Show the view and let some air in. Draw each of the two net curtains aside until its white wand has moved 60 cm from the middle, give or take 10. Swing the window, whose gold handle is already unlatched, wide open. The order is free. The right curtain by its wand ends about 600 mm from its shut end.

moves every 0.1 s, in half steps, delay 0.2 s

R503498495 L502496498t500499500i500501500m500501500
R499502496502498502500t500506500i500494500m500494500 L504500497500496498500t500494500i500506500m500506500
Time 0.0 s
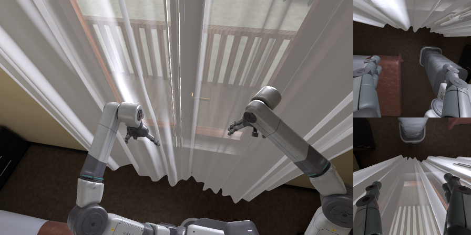C556 R572688351500600500402500518126t500425646i512574647m488574647e620659273 L452703351500600500598500482126t500575645i512426647m488426647e423668264

R493508497504496501500t500512500i500489500m500489500e509506506 L506504499497490496500t500488500i500512500m500512500
R485516499509492502500t500511500i500489500m500489500e520510510 L506514501494478491500t500489500i500511500m500511500
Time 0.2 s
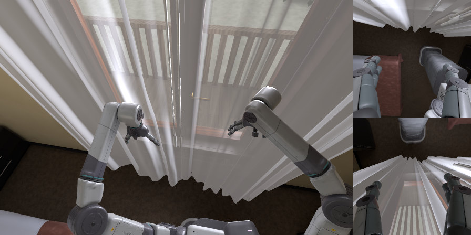C556 R572688351500600500402500518126t500425646i512573647m488573647e620659273 L452703351500600500598500482126t500574646i512427647m488427647e423668264

R476526501513486505500t500509499i500490499m500490499e531514512 L509524504491466486500t500490500i500511500m500511500
R464540503518480508500t500507500i500489500m500489500e540520514 L512534508487452478500t500493500i500511500m500511500
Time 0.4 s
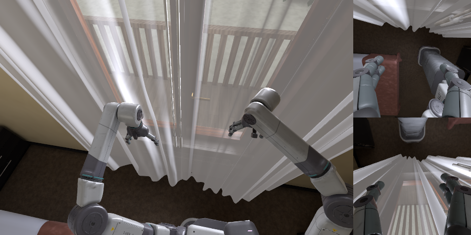C556 R571689351500600502401499516114t500434646i512565647m488565647e621659273 L453703351502600499599498487114t500566646i512435647m488435647e423669264

R456550505522476510500t500506500i500489500m500489500e539518510 L514540509486444474500t500495500i500511500m500511500
R448558507524474509500t500506500i500488500m500488500e534514505 L514544509484440473500t500495500i500511500m500511500
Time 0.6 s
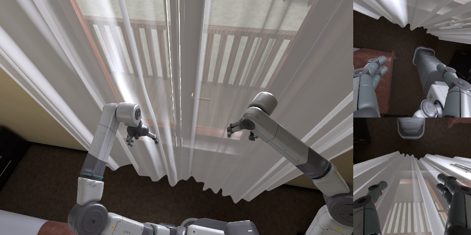C556 R568693352497600507401496510103t500439646i512559647m488559647e624660274 L454707352509600496600491501102t500561646i512441647m488441647e423669266

R444558506527472511500t500506500i500489500m500489500e527510503 L514544507484438473500t500494500i500511500m500511500
R442562504529470510500t500507500i500489500m500489500e525512503 L516546507484438473500t500492500i500511500m500511500
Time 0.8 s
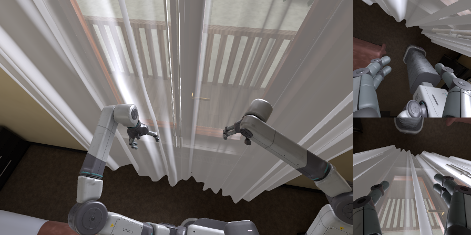C556 R563699353493599514400493501092t500443646i512552647m488552647e629663275 L455711353519598493596483522092t500557646i512448647m488448647e421671267

R446562505529470510500t500508500i500489500m500489500e524514505 L516544507484438473500t500491500i500511500m500511500
R446564507529470512500t500509500i500495500m500495500e520514510 L516544509484438473500t500491500i500505500m500505500
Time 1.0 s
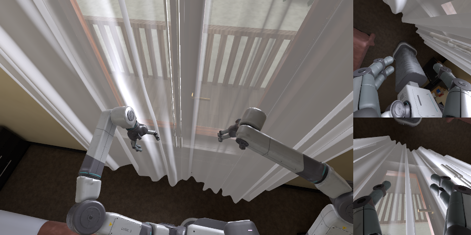C556 R556705355488597523401490490082t500446646i512545647m488545647e632663275 L457716354531595493586475545082t500554646i512455647m488455647e419674267

R447562509527472513500t500509500i500496500m500496500e515514513 L516544509484438473500t500491500i500504500m500504500
R444564507527470513500t500509500e509516514 L518546507484438473500t500492500
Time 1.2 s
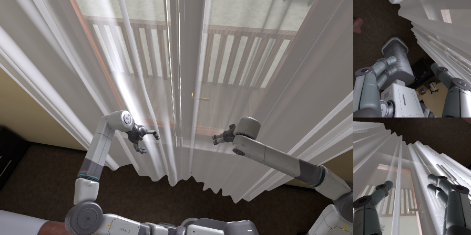C556 R550712356481593531403488478071t500451646i512539647m488539647e634665275 L458721356541591496571471564070t500548646i512461647m488461647e416677266

R444564507527470511500t500499500i500498500m500498500e504516518 L518546507484438473500t500502500
R444564507529470510500t500505499i500493499m500493499e498514519 L518546507484438473500t500495499i500507499m500507499
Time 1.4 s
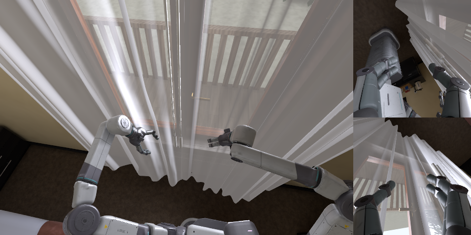C556 R544719357474589537407487467064t500457646i512538647m488538647e636666276 L460726357551586501552469580063t500543646i512462647m488462647e413680264

R444562507529472512500t500503500i500499500m500499500 L516544507484438473500t500497500i500501500m500501500
R444564507529472512500t500506499i500496499m500496499 L517546505484440473500t500495500e489512466
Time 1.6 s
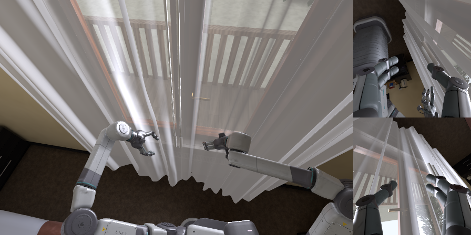C556 R537726358466584543411487455062t500458646i512537647m488537647e637668278 L462731358558581508529470591062t500542646i512463647m488463647e410683261

R445564509529470512500t500502500i500502500m500502500 L517546505484438473500t500498500
R447562509527470511500i500502500m500502500 L518544507485438475500
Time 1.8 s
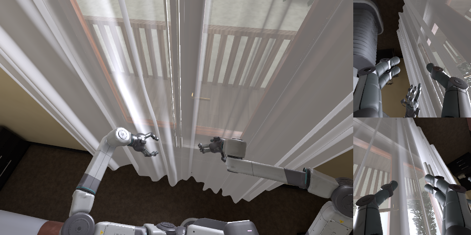C556 R531732359458578547417489445056t500461646i512534646m488534646e636669280 L464736360563575517505474596056t500539646i512466647m488466647e409685257

R449562509527472511500 L520544506485438475500
R453556508524474509500 L518542507486442474500
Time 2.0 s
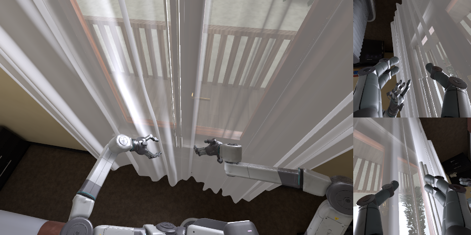C556 R525739361450571549424492436054t500463645i512534646m488534646e634670282 L465741361566570527482480596056t500538646i512465647m488465647e408686253

R462546506520478508500 L515536505487450478500
R475528505514486507500 L513526503490462484500
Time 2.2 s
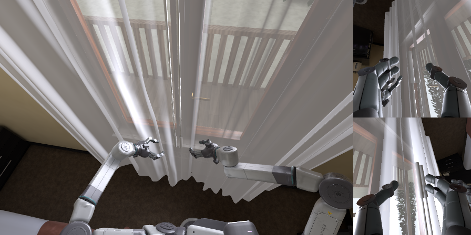C556 R519746362443565550431495428056t500463645i512535646m488535646e632673286 L467746362565566538459488590056t500537646i512464647m488464647e408686250

R484518503511490506500 L510516500494474489500
R492508500 L505506497497486495500
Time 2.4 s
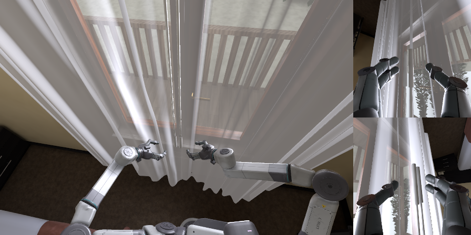C556 R515750362438561550436498423056t500463645i512535646m488535646e634682293 L468750363563563546444496583056t500537646i512464647m488464647e408686248

hold
R500496498
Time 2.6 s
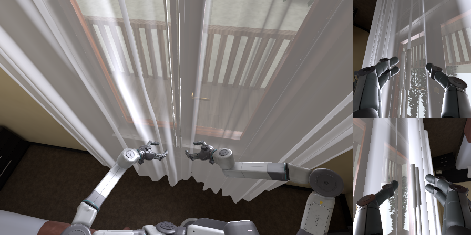C556 R513752363436558550439500421056t500463645i512535646m488535646e636688297 L469752363561562549437500578056t500537646i512464647m488464647e408686247

hold
hold
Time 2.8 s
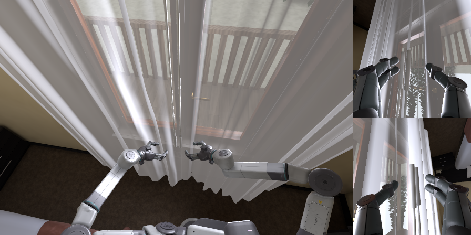C556 R513752363435558550439500421056t500463645i512535646m488535646e636690298 L469752363561562550436500577056t500537646i512464647m488464647e408686247

hold
hold
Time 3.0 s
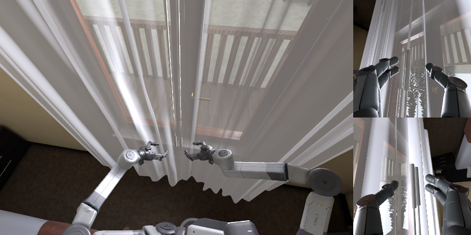C556 R513752363435558550439500421056t500463645i512535646m488535646e636690298 L469752363561562550436500577056t500537646i512464647m488464647e408686247

R503494495 L505494497
R503494495
